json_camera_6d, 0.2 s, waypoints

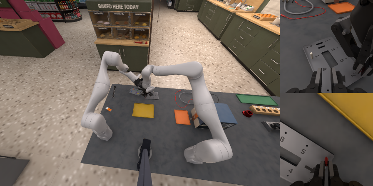R 59 23 966, 0 63 78, -85 41 -34, 5. L 62 -43 1005, 74 66 15, -50 68 -54, 14. Camera 820, 0 -62 -78
{"right": {"position": [0.059, 0.023, 0.966], "rotation": [0.532, 0.660, -0.531, -0.847, 0.413, -0.336], "gripper": 0.005}, "left": {"position": [0.062, -0.043, 1.005], "rotation": [0.456, -0.322, -0.829, -0.495, 0.682, -0.538], "gripper": 0.014}}

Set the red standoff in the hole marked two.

{"right": {"position": [0.059, 0.024, 0.967], "rotation": [0.532, 0.661, -0.529, -0.847, 0.413, -0.335], "gripper": 0.000}, "left": {"position": [0.063, -0.041, 1.006], "rotation": [0.456, -0.322, -0.829, -0.495, 0.682, -0.538], "gripper": 0.014}}
